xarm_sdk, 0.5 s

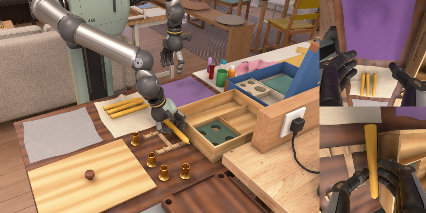R 710 1 848, 2 44 -90, 3 90 44, 16, tips 0 -16 145, 23 18 146, 0 17 146, -23 17 146. L 461 175 955, 0 -1 -100, 100 -6 0, 70, tips 0 45 145, 23 -42 147, 0 -42 147, -23 -42 147. Base. Camera 1394 -515 1505, -70 46 -55, 55 83 0
right.set_servo_cartesian([710.3, 0.8, 847.7, 153.7, 0.2, 177.9])
right.set_gripper_position(106)
right.move_thumb(0.0, -16.3, 144.5)
right.move_index(23.0, 18.0, 146.1)
right.move_middle(0.0, 17.1, 146.5)
right.move_ring(-23.0, 17.0, 146.2)
left.set_servo_cartesian([460.7, 175.1, 955.1, 180.0, 0.3, 86.8])
left.set_gripper_position(472)
left.move_thumb(0.0, 45.2, 145.3)
left.move_index(23.0, -42.5, 146.8)
left.move_middle(0.0, -42.5, 146.8)
left.move_ring(-23.0, -42.5, 146.8)
base.move(0.0, 0.0, 0.0)

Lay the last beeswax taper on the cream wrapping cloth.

right.set_servo_cartesian([686.8, -15.8, 904.5, 154.7, 0.9, 184.5])
right.set_gripper_position(4)
right.move_thumb(0.0, -9.5, 142.3)
right.move_index(23.0, 15.4, 145.2)
right.move_middle(0.0, 12.6, 145.2)
right.move_ring(-23.0, 13.5, 145.4)
left.set_servo_cartesian([460.3, 174.7, 955.4, 180.0, 0.2, 86.8])
left.move_thumb(0.0, 44.8, 145.3)
left.move_index(23.0, -42.8, 146.9)
left.move_middle(0.0, -42.8, 146.9)
left.move_ring(-23.0, -42.8, 146.9)
